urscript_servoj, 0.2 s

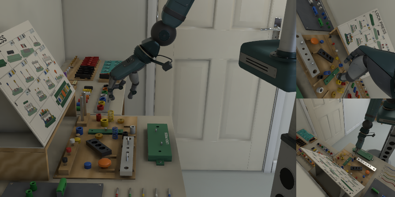R joints -75 43 112 -15 -23, 209 550 166, 25 4 -97, -5 100 3, 26, tips 15 18 124, 15 74 125, 6 44 73. Torso joints 770. Base. Camera -768 759 558, 89 -27 -37, -28 -96 3
servoj([-1.3051, 0.7477, 1.9489, -0.2690, -0.4016])
rq_move(185)
set_thumb([0.015, 0.018, 0.124])
set_index([0.015, 0.074, 0.125])
set_middle([0.006, 0.044, 0.073])
set_torso([0.770])
set_base([0.000, 0.000, 0.0000])

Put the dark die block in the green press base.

servoj([-1.3597, 0.8473, 1.8032, -0.2225, -0.5129])
rq_move(255)
set_thumb([0.017, 0.044, 0.118])
set_index([0.018, 0.048, 0.118])
set_middle([0.006, 0.044, 0.070])
set_base([0.000, 0.000, 0.0005])
